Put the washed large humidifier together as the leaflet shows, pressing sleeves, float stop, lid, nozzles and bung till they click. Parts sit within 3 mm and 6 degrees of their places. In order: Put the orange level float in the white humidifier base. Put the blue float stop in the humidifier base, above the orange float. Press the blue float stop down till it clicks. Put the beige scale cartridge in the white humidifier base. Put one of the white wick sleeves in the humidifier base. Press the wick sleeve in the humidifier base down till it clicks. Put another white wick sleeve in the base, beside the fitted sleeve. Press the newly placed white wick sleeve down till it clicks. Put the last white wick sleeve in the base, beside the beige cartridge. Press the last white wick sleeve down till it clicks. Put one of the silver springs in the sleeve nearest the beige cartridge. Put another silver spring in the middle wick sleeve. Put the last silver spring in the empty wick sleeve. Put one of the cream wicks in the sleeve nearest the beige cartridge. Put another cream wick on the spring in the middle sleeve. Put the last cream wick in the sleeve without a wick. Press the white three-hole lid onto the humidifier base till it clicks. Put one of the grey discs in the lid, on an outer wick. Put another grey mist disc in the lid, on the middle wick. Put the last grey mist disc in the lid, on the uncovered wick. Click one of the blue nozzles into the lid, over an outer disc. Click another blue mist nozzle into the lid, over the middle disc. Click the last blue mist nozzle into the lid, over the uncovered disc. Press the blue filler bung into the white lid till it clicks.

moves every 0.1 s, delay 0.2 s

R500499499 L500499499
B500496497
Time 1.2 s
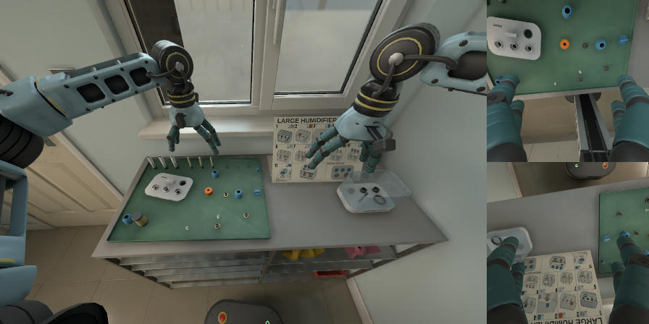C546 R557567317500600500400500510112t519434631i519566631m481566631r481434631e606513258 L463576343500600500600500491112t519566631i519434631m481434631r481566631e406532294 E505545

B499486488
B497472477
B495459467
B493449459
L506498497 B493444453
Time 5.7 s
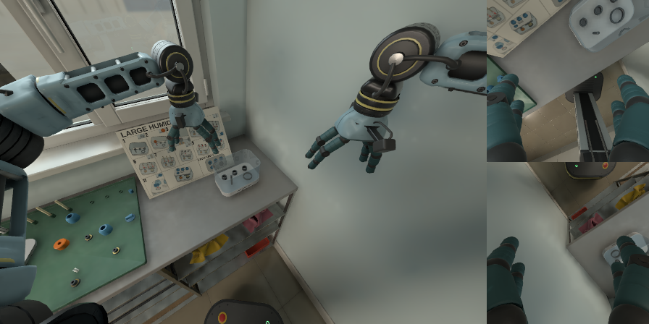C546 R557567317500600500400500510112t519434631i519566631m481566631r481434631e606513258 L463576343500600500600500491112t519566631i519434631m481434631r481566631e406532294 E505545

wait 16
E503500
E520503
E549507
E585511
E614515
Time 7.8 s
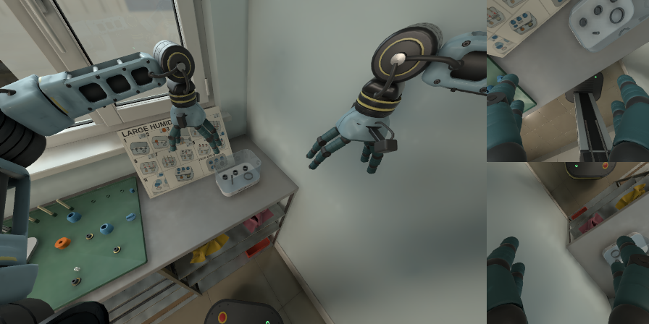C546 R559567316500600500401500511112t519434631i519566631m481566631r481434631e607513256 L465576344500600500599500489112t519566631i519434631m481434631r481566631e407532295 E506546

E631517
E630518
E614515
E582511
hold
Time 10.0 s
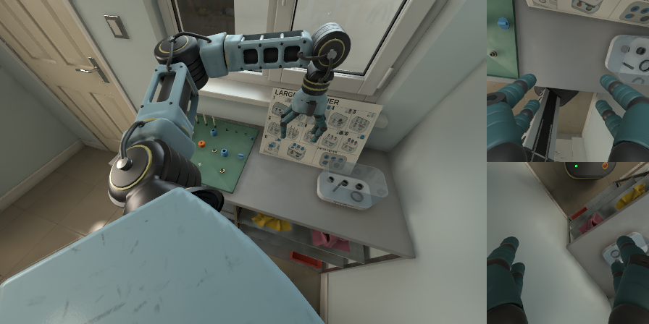C552 R604565245499600500442500581112t519434631i519566631m481566631r481434631e593511169 L540582343501600499599499487074t519545631i519455632m481455632r481545632e463536347 E554552

L451516528499450500500t500505500i500493500m500493500r500507500
L451516529499450500500
L450516530499450500500
L449516531499451500500
L448516531500451500500
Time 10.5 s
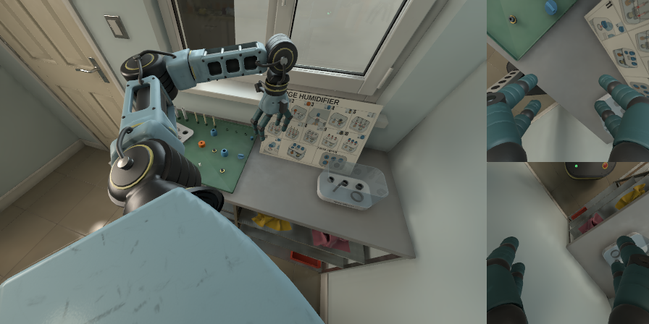C552 R604565245500600500442500581112t519434631i519566631m481566631r481434631e593511169 L520589355503600497583499556071t519544631i519456631m481456631r481544631e443543344 E554552

L448516532500451500500
L447516532500450500500e471514479
L446516533500450500500e474515479
L445516533500450500500
L443516532500450500500
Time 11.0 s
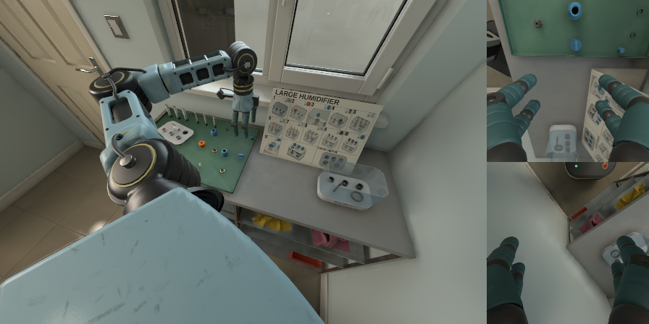C552 R605564245500600500442500581112t519434631i519566631m481566631r481434631e593511169 L499596369505600499525500597072t519544631i519456631m481456631r481545631e428549335 E554552

L442517532501450500500
L442518531501450500500e485508484
L442520531501451500500e488508486
L443525530501451500500e491507489
L445530529502453500500e493505491
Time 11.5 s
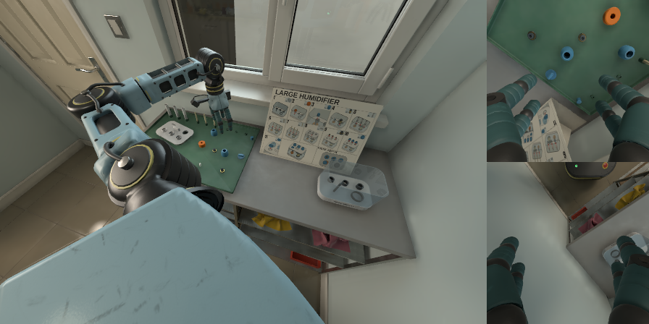C552 R605564245500600500442500581112t519434631i519566631m481566631r481434631e593511169 L475603383506600502454501589072t519544631i519456631m481456631r481545631e419554327 E554552

L450538525502463501500e497504496
L457544522501475501500
L468548517
L479546512
L490538507
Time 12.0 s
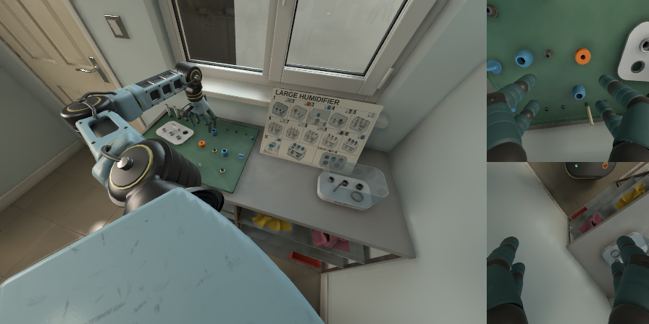C552 R605565245500600500442500581112t519434631i519566631m481566631r481434631e593511169 L454617395504600505412501547072t519544631i519456631m481456631r481545631e417557324 E554552

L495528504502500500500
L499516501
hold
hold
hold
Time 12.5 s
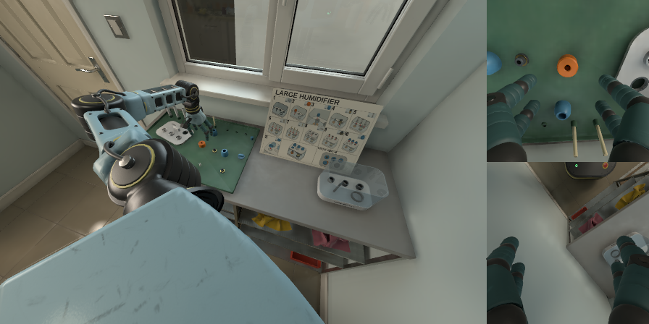C552 R605565245500600500442500581112t519434631i519566631m481566631r481434631e593511169 L448633398503600505410500543072t519544631i519456631m481456631r481545631e419556327 E554552

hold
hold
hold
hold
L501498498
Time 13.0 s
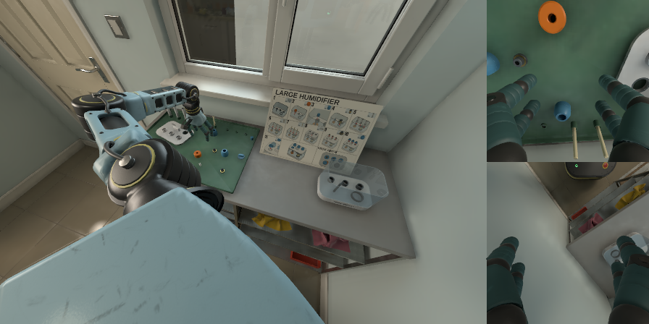C552 R605565245500600500442500581112t519434631i519566631m481566631r481434631e593511169 L448633399503600506410500543072t519544631i519456631m481456631r481545631e419556327 E554552

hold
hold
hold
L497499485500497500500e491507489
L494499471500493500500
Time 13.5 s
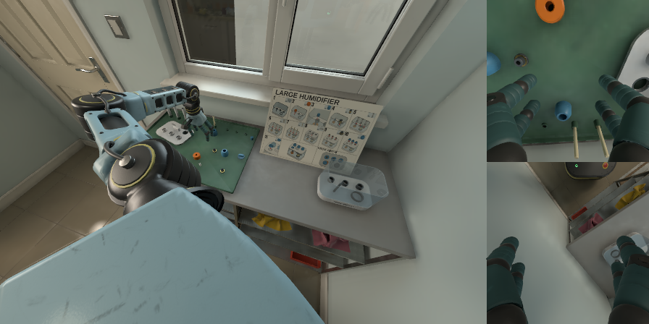C552 R605565245500600500442500581112t519434631i519566631m481566631r481434631e593511169 L448633398503600506410500543072t519544631i519456631m481456631r481545631e419556327 E554552

L491499456500490500500
L490499450500488500500
L492499455500489500500
L494499465500492500500
L497499480499495500500
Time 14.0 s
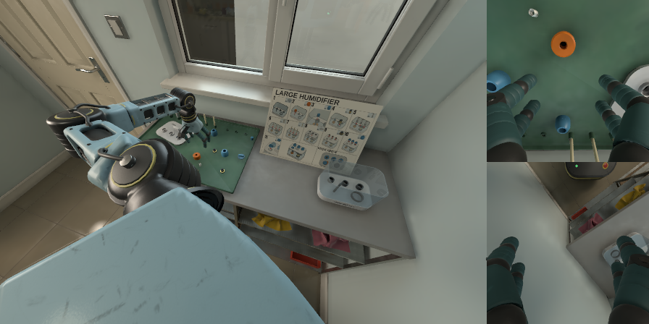C552 R605565245500600500442500581112t519434631i519566631m481566631r481434631e593511169 L446633385502600507406500533072t519544631i519456631m481456631r481545631e412559317 E554552

L498500490
hold
hold
hold
hold
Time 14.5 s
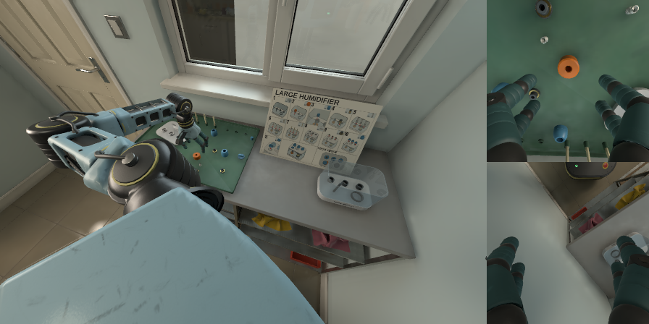C552 R605565245500600500442500581112t519434631i519566631m481566631r481434631e593511169 L445633379502600507404500527072t519544631i519456631m481456631r481545631e407558310 E554552

hold
L500508500t500495500i500505500m500505500r500495500e502504503
L501518501t500489500i500511500m500511500r500489500e503506504
L500526501t500489500i500511500m500511500r500489500
L500528500501500500500t500488500i500511500m500511500r500488500
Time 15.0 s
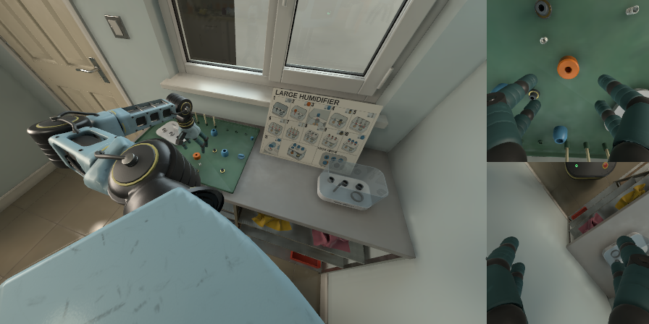C552 R605565245500600500442500581112t519434631i519566631m481566631r481434631e593511169 L445634379502600506404500527067t519541631i519458631m481458631r481542631e408558311 E554552

L500524499t500488500i500512500m500512500r500488500
L500518499t500488500i500512500m500512500r500488500
L500510499t500494500i500507500m500507500r500494500
Lt500496500i500506500m500506500r500494500
Lt500496498i500506498m500505498r500495498
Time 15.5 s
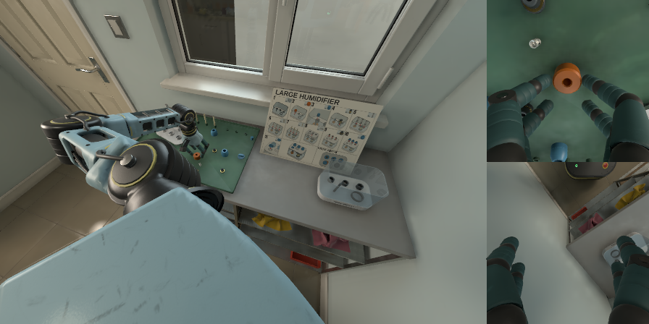C552 R605565245500600500442500581112t519434631i519566631m481566631r481434631e593511169 L445645379502600507404500527032t519523632i519475632m481475632r481525631e409560313 E554552

Lt500491497i500513496m500512496r500488496
Lt500487495i500520493m500517493r500483493
Lt500487496i500521493
Lt500486495i500522492m500510496r500490496
Lt500491498i500515496m500498502r500502502
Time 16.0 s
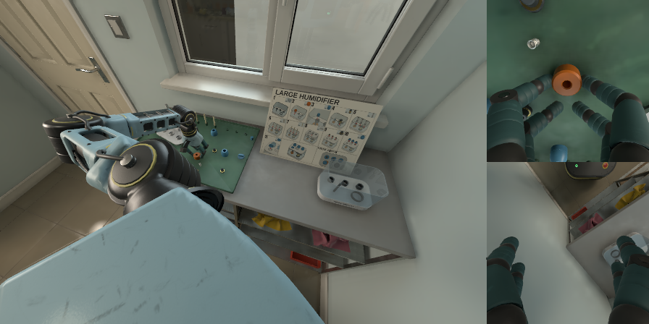C552 R605565245500600500442500581112t519434631i519566631m481566631r481434631e593511169 L445645379502600507404500527028t519521631i519476631m481490627r481510627e410560314 E554552

Lt500494499i500509498m500491504r500508504
Lt500495499r500509504
L500495498t500495499i500508498m500493502
L500486498i500507498m500496501r500505501
L499475498r500502500
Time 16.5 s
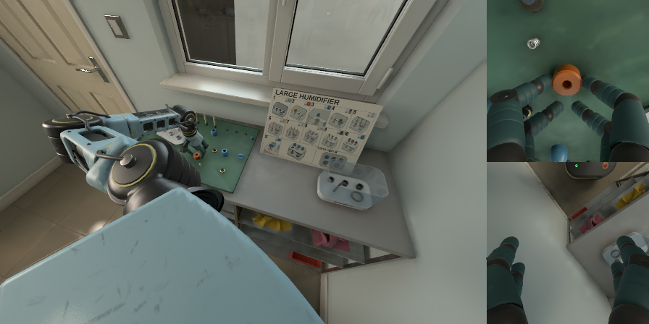C552 R605565245500600500442500581112t519434631i519566631m481566631r481434631e593511169 L445645379502600507404500527029t519521631i519476631m481486629r481514629e410560314 E554552

L499464498i500509498m500499500e494498490
L499454497t500493498i500512497m500503499r500497499e493498487
L499445496t500491497i500514496m500505498r500494498e493497487
L499442495t500490497i500516495m500507498r500493498e494495489
L499446495t500489497i500518495m500507498r500493498e496495493
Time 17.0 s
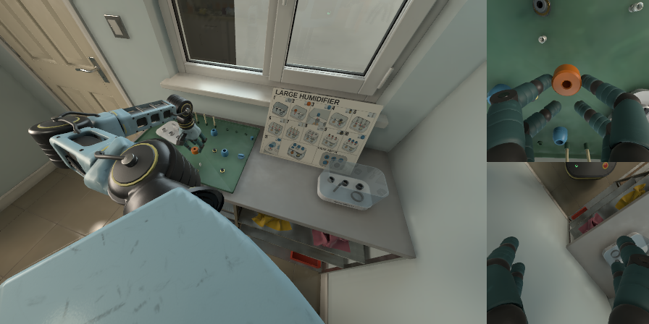C552 R605564245500600500442500581112t519434631i519566631m481566631r481434631e593511169 L445633379502600507404500527029t519521631i519476631m481485629r481515629e408559310 E554552

L499455495i500519494m500506498r500495498e498495497
L499467496i500517495m500502499r500498499e499498498
L499478497t500492498i500514496m500498501r500502501
Lt500494498i500511497m500494502r500506502
Lt500496499i500508498m500492503r500508503
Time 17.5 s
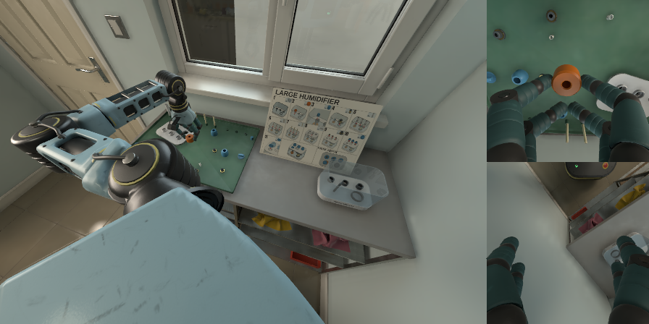C552 R605565245500600500442500581112t519434631i519566631m481566631r481434631e593511169 L444613377502600507404500527028t519521631i519476631m481492626r481508627e406557307 E554552

Li500507498m500492502r500508502
hold
hold
L512499495500501500500t500494498i500511497m500502499r500498499
L525498491500503500500t500493498m500504499r500496499
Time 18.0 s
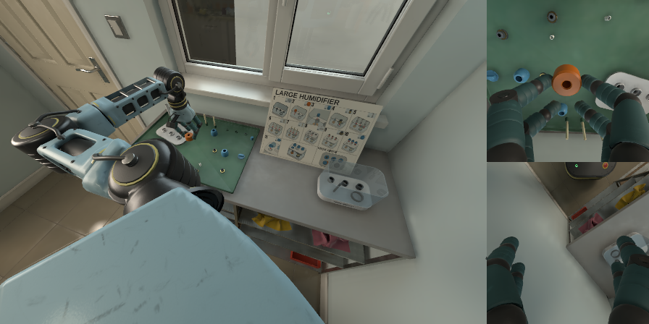C552 R605565245500600500442500581112t519434631i519566631m481566631r481434631e593511169 L444612377502600507404500527030t519521631i519475631m481483629r481517629e406557307 E554552

L536498487500504500500
L542498485500505500500i500512497
L550498483500505500500e508499517
L558498480500506500500e512499523
L563498478500507499500e517497529
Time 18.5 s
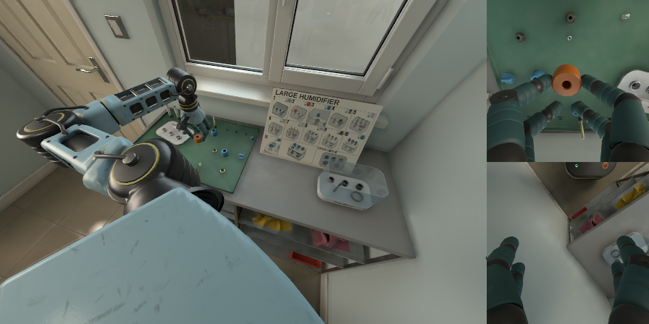C552 R605565245500600500442500581112t519434631i519566631m481566631r481434631e593511169 L456612374501600507405499532029t519521631i519476631m481486628r481514629e407556309 E554552

L566498477500508499500t500492498i500514496m500502499r500498499e521495533
L567498477499508499500t500491498i500516496m500504499r500496499e526493537
L567497477500507499500t500489497i500518495m500506498r500494498
L567497477500507499500t500488497i500519494m500506498r500494498
L567498477500507499500t500487495i500521492m500506497r500494497
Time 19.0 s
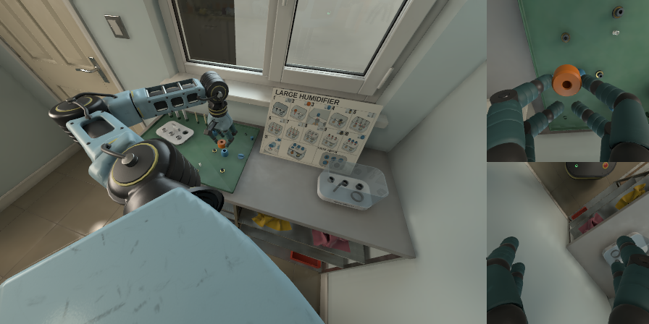C552 R605565245500600500442500581112t519434631i519566631m481566631r481434631e593511169 L482611365502600507409499541028t519521631i519476631m481489628r481512628e414555321 E554552

L567498476499508499500t500486495i500522492m500505498r500495498
L568498476499508499500
L567498477500507499500t500487496
L568498477500507499500
L567498477500507499500e565487524
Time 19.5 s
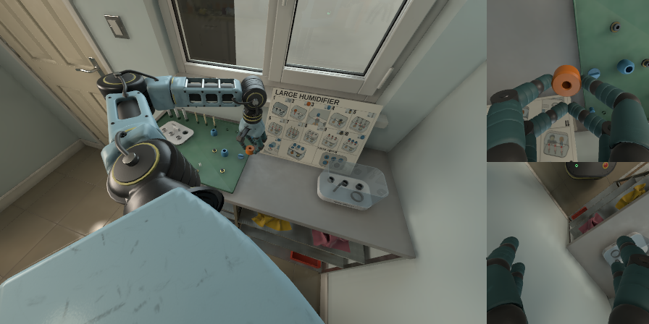C552 R605565245500600500442500581112t519434631i519566631m481566631r481434631e593511169 L510610356502600506414499550027t519520631i519476631m481493626r481507626e431549338 E554552

L567497476500508499500e567485518
L567497477500508499500e567488513
L568497477500507499500e568490507
L568497477500507499500e570492501
L568498477500507499500
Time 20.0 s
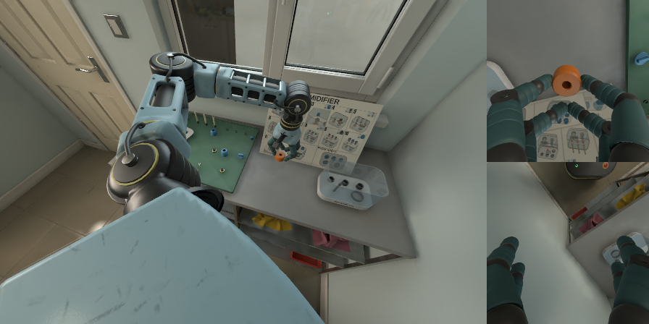C552 R604564245500600500442500581112t519434631i519566631m481566631r481434631e593511169 L538610347503600506419499559028t519520631i519476631m481493626r481507626e458544348 E554552

L568497477500508498500
L567497477500508498500
L567497477500508498500
L566498477500507499500
L565501478501507499500
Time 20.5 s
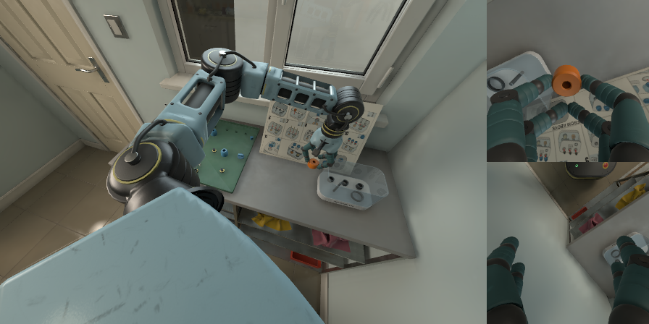C552 R604564244500600500442500581112t519434631i519566631m481566631r481434631e592511169 L566609338503600505426499567028t519520631i519476631m481493626r481507626e486541346 E554552

L560507479501506499500
L547518484501505498500
L531528489
L516530495
L506525499
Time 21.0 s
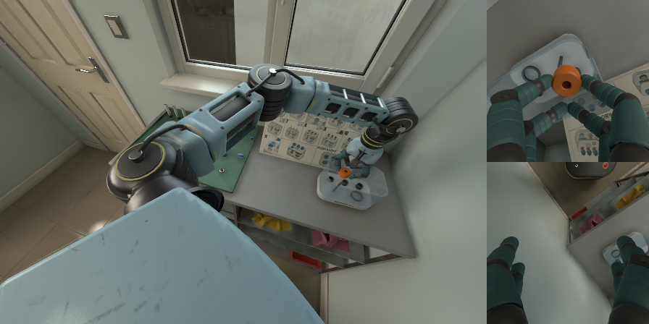C552 R604564244500600500442500581112t519434631i519566631m481566631r481434631e592511169 L590612329503600505432499573028t519520631i519476631m481493626r481507626e511545333 E554552

L501516501
hold
L499502500t500491497i500516495m500497501r500503501
Lt500494499i500511497m500492503r500507503
hold
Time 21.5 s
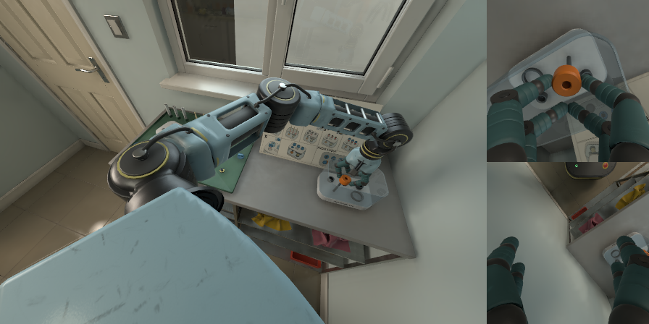C552 R604564244500600500442500581112t519434631i519566631m481566631r481434631e592511169 L593621328505600505433499574028t519520631i519476631m481493626r481507626e515550329 E554552

Lm500495502
hold
hold
L497499501
hold
hold
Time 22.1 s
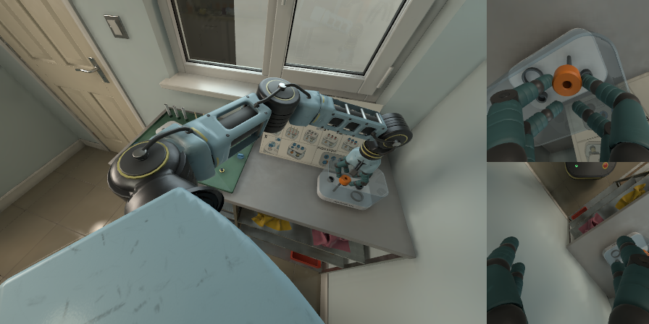C552 R604564244500600500442500581112t519434631i519566631m481566631r481434631e592511169 L593621328505600505433499574029t519521631i519476631m481486629r481513629e515550329 E554552

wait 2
L496502499
L494506498
L494509498
L496511499
L498513500
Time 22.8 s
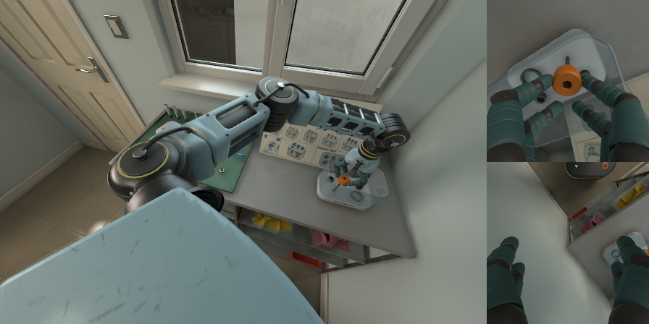C552 R604564244500600500442500581112t519434631i519566631m481566631r481434631e592511169 L592621329505600505433499574029t519521631i519476631m481486629r481513629e514550330 E554552

L499513500
L499510500
hold
hold
hold
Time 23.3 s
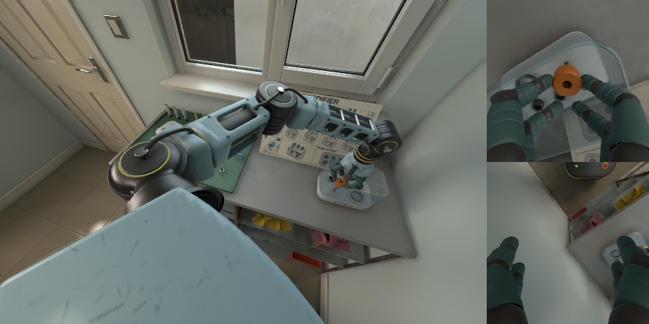C552 R604564244500600500442500581112t519434631i519566631m481566631r481434631e592511169 L592626329505600505433499574029t519521631i519476631m481486629r481513629e515553330 E554552

L498499499t500495499i500508498
L498498499t500498500i500503500
Lt500501500i500499500m500499500r500501500
L499496500t500503500i500497500m500496500r500504500
L499487500t500505499i500495499m500494500r500506500
L499476500t500510499i500490499m500486501r500514501
L498466500t500507500i500494500m500487502r500513502
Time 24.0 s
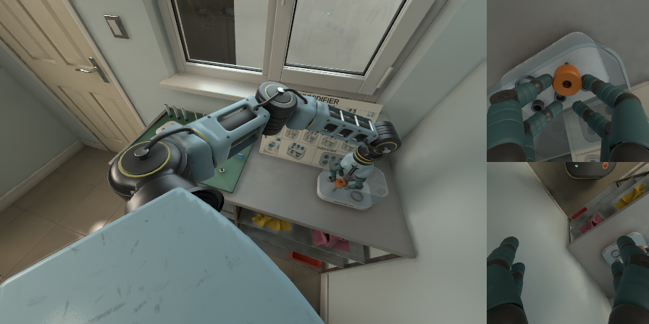C552 R604564244500600500442500581112t519434631i519566631m481566631r481434631e592511169 L592626328505600505433499574033t519523632i519474632m481485629r481514629e514553330 E554552

L498461500i500498500m500490502r500511502
L498464500i500501500r500506501
L499473499m500497500
L499485499t500499500m500498500
Lr500501500
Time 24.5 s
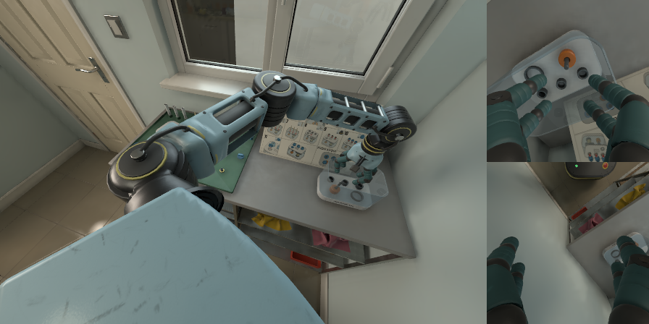C552 R604564244500600500442500581112t519434631i519566631m481566631r481434631e592511169 L592614329505600505433500574048t519532632i519468631m481471631r481529631e513547331 E554552

L499497500
hold
hold
hold
L488499507500503499500
L477499517500506499500
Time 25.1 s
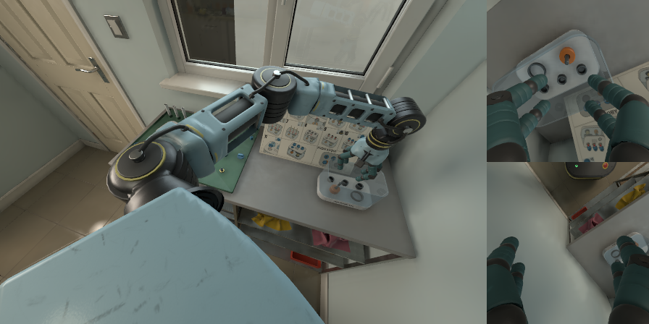C552 R604564244500600500442500581112t519434631i519566631m481566631r481434631e592511169 L592610328505600505433499574046t519531632i519468631m481469631r481531631e513545331 E554552

L462499529501510499500
L451499537501512499500e454493529
L445499542501514498500e446494529
L442499544501514498500
L442500544501515498500
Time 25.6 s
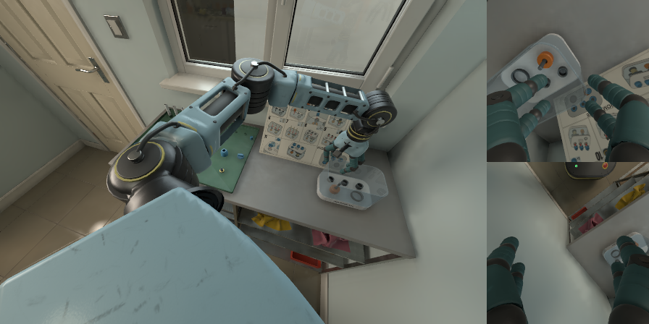C552 R604564244499600500442500581112t519434631i519566631m481566631r481434631e592511169 L580610338507600506441500581046t519531632i519468631m481469631r481531631e502544339 E554552

L442500544501515499500
L442500544501515499500
L442499544501515499500
L442499544501515499500
L441499543501515498500
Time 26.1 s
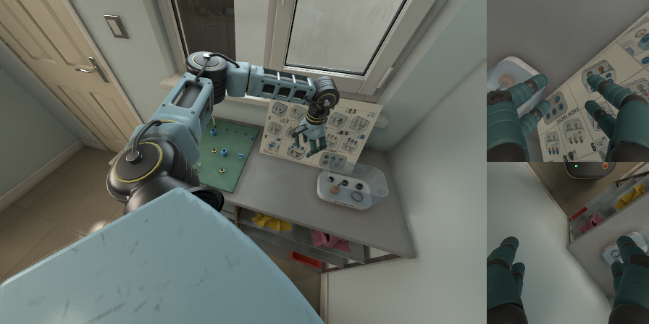C552 R604564244499600500442500581112t519434631i519566631m481566631r481434631e592511169 L557610356512599505460500592046t519531632i519468631m481469631r481531631e477544348 E554552

L442499543501515498500
L442499543501514498500
L443499544501514499500
L444499545500515499500
L447499547500515498500
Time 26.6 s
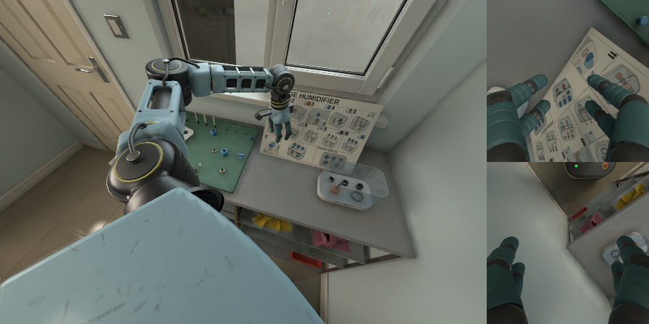C552 R604564245500600500442500581112t519434631i519566631m481566631r481434631e593511169 L533610375516599503481500598046t519531632i519468631m481469631r481531631e455546347 E554552

L451500549500515498500
L460501548501513498500e499500500
L469505546501512499500e509499503
L481520539501510499500e520502506
L491537532501508499500e529507508
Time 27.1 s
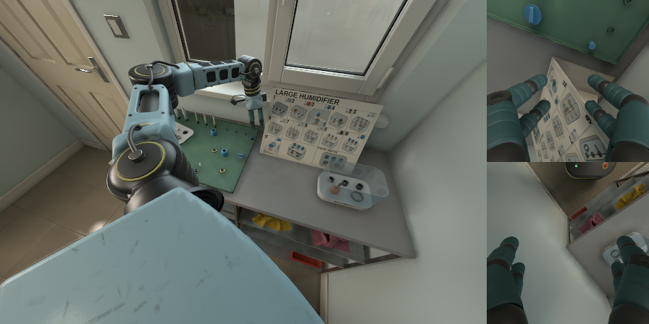C552 R604565245500600500442500581112t519434631i519566631m481566631r481434631e593511169 L513610395520598498501501600046t519531632i519468631m481469631r481531631e446548345 E554552

L500548521
L505550512
L507542504
L506532500
L504518498
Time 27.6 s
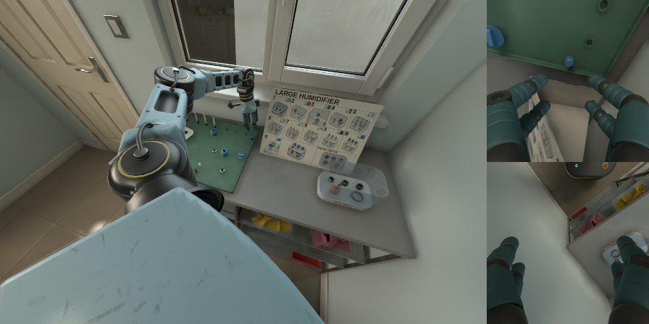C552 R604564244500600500442500581112t519434631i519566631m481566631r481434631e593511168 L511626406521598496510502599046t519531632i519468631m481469631r481531631e456551347 E554552

hold
hold
hold
hold
hold
L500499498
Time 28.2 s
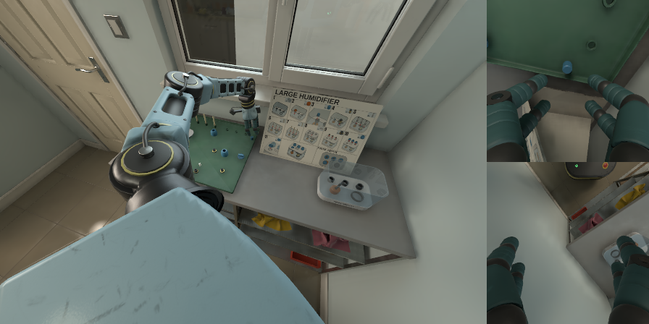C552 R604564245500600500442500581112t519434631i519566631m481566631r481434631e593511168 L512633406521598497510501600046t519531632i519468631m481469631r481531631e459554347 E554552

L501499497
hold
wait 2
L504507497t500495499i500505500m500505500r500495500
L507516497501501500500
L508524497t500495500i500505500m500505500r500495500
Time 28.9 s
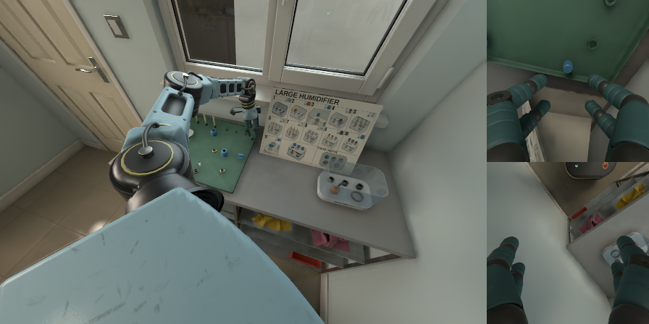C552 R604564245500600500442500581112t519434631i519566631m481566631r481434631e593511168 L512633406521598497510500600046t519531632i519468631m481469631r481531631e459554347 E554552

L506526498t500496500i500505500m500505500r500495500
L504523498t500496500i500505500m500505500r500495500
L502517498t500495500i500505500m500505500r500495500
L500510498t500495500i500505500m500505500r500495500
L500504498t500495500i500505500m500505500r500495500
